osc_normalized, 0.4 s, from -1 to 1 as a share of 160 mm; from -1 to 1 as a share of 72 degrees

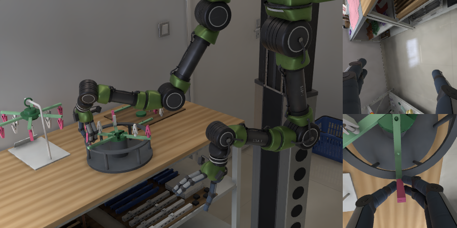R 618 -346 141, -5 9 -99, -36 93 10, 6, tips 0 -11 145, 12 12 146, -12 11 146. L 431 221 124, 71 0 -71, -71 0 -71, 126, tips 0 75 145, 12 -74 147, -12 -74 147. Base. Camera 967 1251 955, -38 -83 -41, -90 44 -5

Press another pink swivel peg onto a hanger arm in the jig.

[0.001, 0.002, -0.029, 0.000, 0.000, 0.000, 1.00, 0.000, 0.000, 0.000, 0.000, 0.000, 0.000, 0.000, 0.000, 0.000, 0.000, 0.000, 0.000, 0.000, 0.000, 0.000, -1.00, 0.000, 0.000, 0.000, 0.000, 0.000, 0.000, 0.000, 0.000, 0.000, 0.000, 0.000, 0.000]
